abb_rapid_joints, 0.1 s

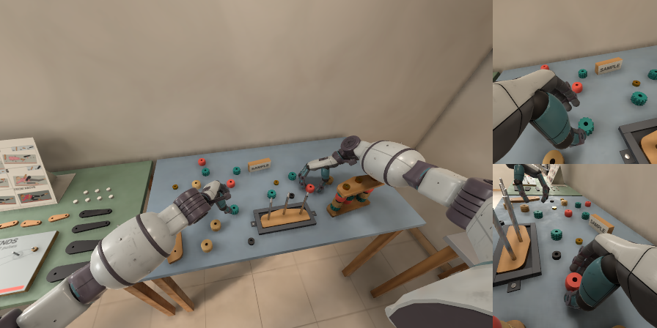R joints 53 58 -57 63 120 -68 -59, 620 -476 806, -32 27 -91, 65 76 0, 43, tips 22 26 153, 34 90 155, 9 90 154. L joints 46 31 -62 111 17 -63 78, 602 -70 858, 1 -43 -90, -100 -1 -1, 50, tips 21 -23 153, 34 -93 155, 9 -94 154. Torso joints 545. Camera 138 -22 1528, 69 -19 -70, -27 -96 0
T_ROB_R: MoveAbsJ [52.9,58.2,-56.5,62.6,119.8,-68.0,-58.7], vmax, fine, tool0;
T_ROB_R: g_MoveTo 43.5;
T_ROB_R: Set_thumb [21.6,26.0,153.3];
T_ROB_R: Set_index [33.5,90.2,154.6];
T_ROB_R: Set_middle [8.7,89.5,154.4];
T_ROB_L: MoveAbsJ [45.8,30.9,-62.3,111.2,16.9,-63.0,78.3], vmax, fine, tool0;
T_ROB_L: g_MoveTo 50.4;
T_ROB_L: Set_thumb [21.4,-22.6,152.8];
T_ROB_L: Set_index [33.5,-93.3,154.7];
T_ROB_L: Set_middle [9.4,-93.5,154.3];
Set_torso [545.0];

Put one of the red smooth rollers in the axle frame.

T_ROB_R: MoveAbsJ [52.8,58.3,-56.5,62.7,119.8,-68.0,-58.7], vmax, fine, tool0;
T_ROB_R: g_MoveTo 33.5;
T_ROB_R: Set_thumb [21.6,31.5,153.3];
T_ROB_R: Set_index [33.5,83.8,154.6];
T_ROB_R: Set_middle [8.7,83.1,154.4];
T_ROB_L: g_MoveTo 50.9;
T_ROB_L: Set_thumb [21.5,-22.1,153.2];
T_ROB_L: Set_index [33.6,-93.0,154.8];
T_ROB_L: Set_middle [9.7,-93.6,154.5];
